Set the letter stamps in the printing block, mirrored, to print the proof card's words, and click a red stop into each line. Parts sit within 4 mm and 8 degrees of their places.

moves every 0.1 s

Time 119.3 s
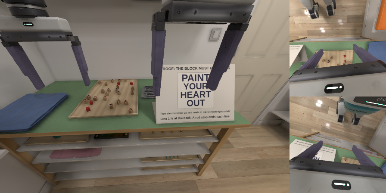C532 R523528300500600500401500483128e588479269 L434536323500600499402500482128e408485255 E490532

hold
R500498500 L500497500
R500491500e500491500 L500491500e500491500
R500483500e500482500 L500483500e500482500
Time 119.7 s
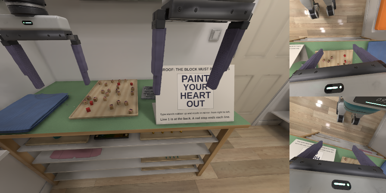C532 R523527300500600500401500483128e588479269 L434535323500600499402500482128e408485255 E490532

R500477500e499478500 L500477500e500478500
R500475500e499478500 L500475500e501479500
R500476500e499479500 L500476500e501479500
R500479500e500480500 L500479500e500479500
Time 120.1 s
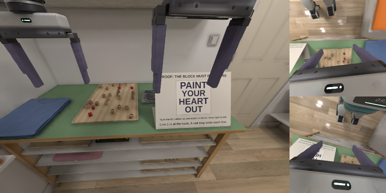C532 R523526301500600500401500483128e588480269 L434534323500600499402500482128e409486255 E490532

R500480500e500480500 L500480500e500479500
R500481500e500480500 L500481500e500480500
R500485500e501481500 L500485500e498481500
R500493500e502487500 L500493500e497487500
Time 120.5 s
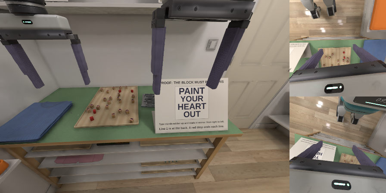C532 R523528301500600500401500483128e588480269 L435535323500600500402500482128e408486255 E490532

hold
hold
R500499500
hold
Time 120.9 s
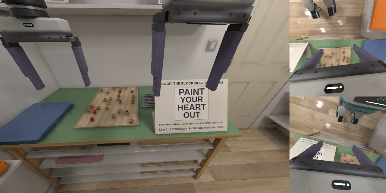C532 R523528301500600500401500483128e589479269 L434536323500600499402500482128e408485255 E490532

hold
L500499500 B506500507
B517500519
B530501533
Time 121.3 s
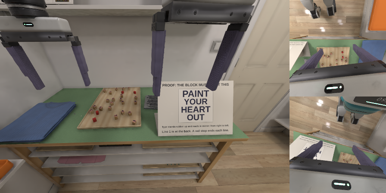C532 R523528301500600501401500483128e588479269 L434536323500600500402500482128e408485256 E490532

R498501503 L498502502 B542502546
B551503557
B558503564
B562503568
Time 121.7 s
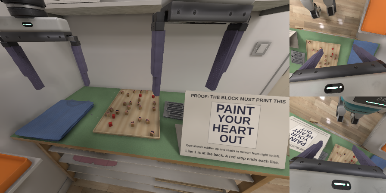C532 R523528301500600500401500483128e588479269 L434536323500600500402500482128e408485255 E490532

L499500501 B562504570
L499500500 B560504568
B556504563
B548503554
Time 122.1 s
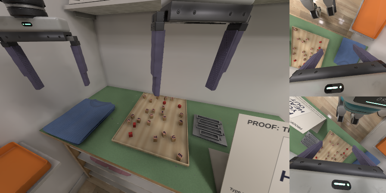C532 R523528300500600500401500483128e590479264 L434536323500600499402500482128e409485254 E490532

B538502543
B527501531
L501499499 B515500517
L502499500 B504500503
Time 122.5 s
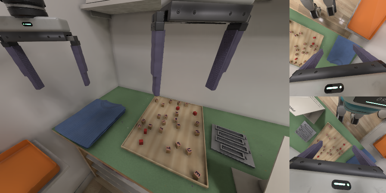C532 R523528300500600500401500483128e589479268 L434536323501600499402500482128e408485254 E490532

R502500498 B499500491
B499500482
B500500474
L500501501 B501500466
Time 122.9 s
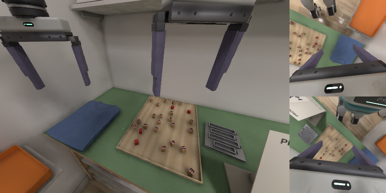C532 R523528300500600500401500483128e589479269 L435536323500600500402500482128e408485255 E490532

L501500500 B501500458
R501499500 B501500451
B501500444
R501500500 B501500438
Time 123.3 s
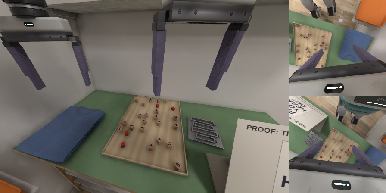C532 R523528301500600500401500483128e587479271 L435536323500600499402500482128e407485253 E490532

B501500432
L501500500 B501500427
B501500424
B501500421
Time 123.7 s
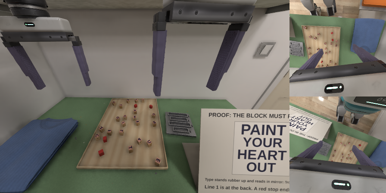C532 R523528300500600500401500483128e587479271 L435536323500600499402500482128e407485252 E490532

B501500419
B501500419
B501499419
B501499420
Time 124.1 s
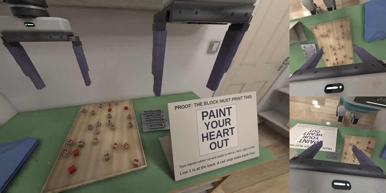C532 R523528300500600500401500483128e587480271 L435536323500600499402500482128e407485252 E490532

B501500422
B501500425
B501500429
B500500434
